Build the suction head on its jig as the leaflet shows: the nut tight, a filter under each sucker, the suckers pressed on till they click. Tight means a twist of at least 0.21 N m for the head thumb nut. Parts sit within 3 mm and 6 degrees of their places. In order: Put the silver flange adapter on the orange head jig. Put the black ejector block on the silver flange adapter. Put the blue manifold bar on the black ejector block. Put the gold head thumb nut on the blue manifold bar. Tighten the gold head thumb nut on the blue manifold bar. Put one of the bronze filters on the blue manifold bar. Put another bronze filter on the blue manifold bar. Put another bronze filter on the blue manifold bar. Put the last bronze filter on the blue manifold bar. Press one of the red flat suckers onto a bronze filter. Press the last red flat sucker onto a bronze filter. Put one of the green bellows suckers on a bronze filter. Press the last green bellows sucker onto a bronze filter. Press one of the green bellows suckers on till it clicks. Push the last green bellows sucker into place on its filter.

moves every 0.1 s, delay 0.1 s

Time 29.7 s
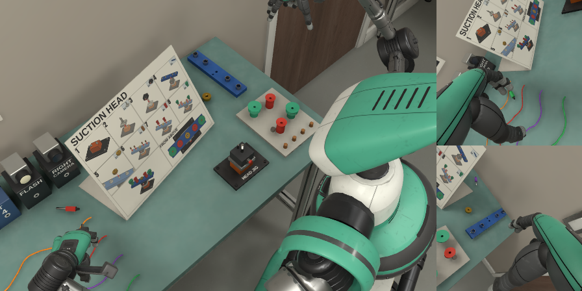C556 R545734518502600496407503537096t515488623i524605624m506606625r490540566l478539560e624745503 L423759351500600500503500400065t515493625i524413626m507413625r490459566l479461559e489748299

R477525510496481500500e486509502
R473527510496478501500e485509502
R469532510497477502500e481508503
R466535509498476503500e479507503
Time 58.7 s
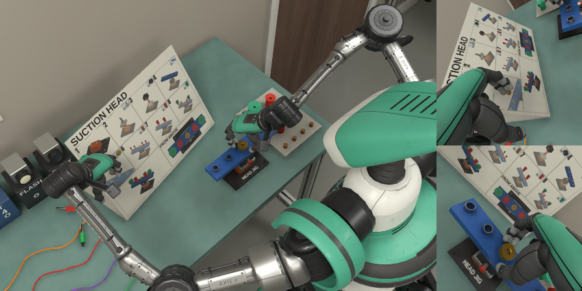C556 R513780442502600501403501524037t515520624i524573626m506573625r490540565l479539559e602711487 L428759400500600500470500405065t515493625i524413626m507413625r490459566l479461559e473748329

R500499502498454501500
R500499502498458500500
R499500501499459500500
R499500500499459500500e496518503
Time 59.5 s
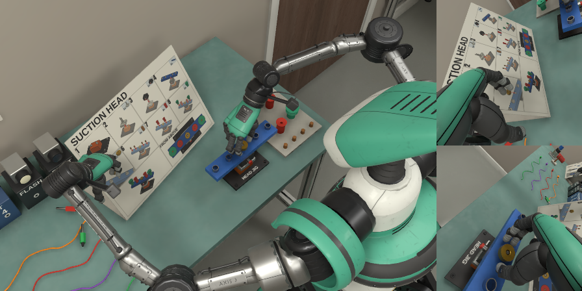C556 R513780443501600501451501413037t515520624i524573626m506573625r490540566l478539559e601728490 L428759400500600500470500405065t515493625i524413626m507413625r490459566l479461559e473748329

R500500500499446500500e457513483
R500500500499446500500
R500499500500446499500e454503472
R500500499500446499500
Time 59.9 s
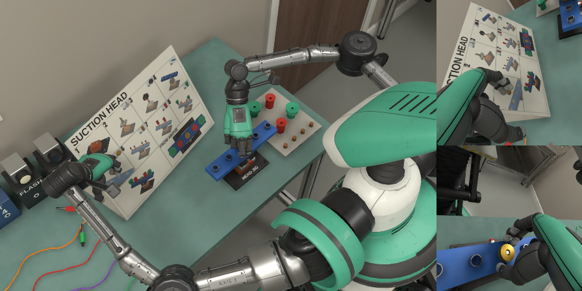C556 R513780443500600500527500404037t515521624i524573626m506573625r490540566l478539559e583732481 L428759400500600500470500405065t515493625i524413626m507413625r490459566l479461559e473748329

R500500499500452499500e463496470
R500500500501472499500
R500499501
hold
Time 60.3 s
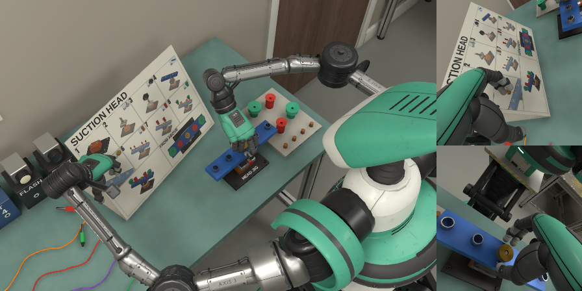C556 R512780442500600500566499425037t515521624i524573626m506573625r490540566l478539559e574731473 L428759399500600500470500405065t515493625i524413626m507413625r490459566l479461559e473748329

hold
hold
Rt500501500i500498500m500499500
R499499500500501500500t500505500i500494500m500495500
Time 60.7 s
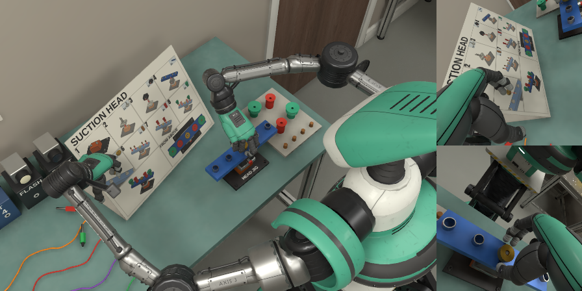C556 R513780442501600500566500425037t515521624i524572626m506573625r490540566l478539559e574731473 L428759400500600500470500405065t515493625i524413626m507413625r490459566l479461559e473748329

R500499500500502500500
R500499500500502500500t500504500i500494500m500495500
R500500500500502500500t500504500i500494500m500495500
R500500500500503500500t500504500i500496500m500495500
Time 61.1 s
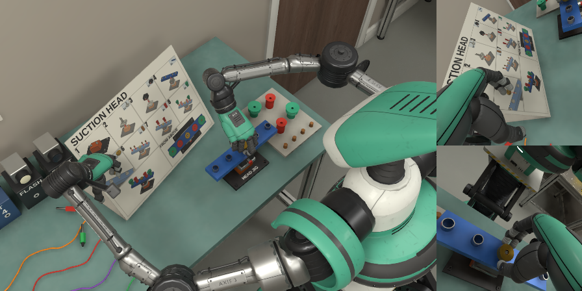C556 R512780442501600500564500423026t515525624i524566626m506566625r490540566l478539559e574731474 L428759400500600500470500405065t515493625i524413626m507413625r490459566l479461559e473748329

R501500500500507500500t500499500i500499499m500495500
R500500500500514500500t500503499i499496499m500499499
R500500501500530500500t501510497i499493498m500497498r500500498l501500499
R500500501501545500500t502516496i499491498m500495497r500500497l501500497e535500526
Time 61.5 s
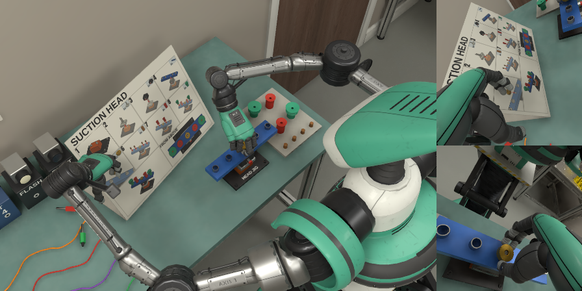C556 R512780442501600500544500410024t514526624i524565626m506565625r490540566l479539559e579732478 L428759399500600500470501405065t515493625i524413626m507413625r490459566l479461559e473748329

R501499501500552500500t503517496i498490498m500493498r500500497
R501499500500553501500i498490497r500500497l501500497e546493526
R501500500500554501500r500500497
R501500500500554501500r500500497l500500498e542483516
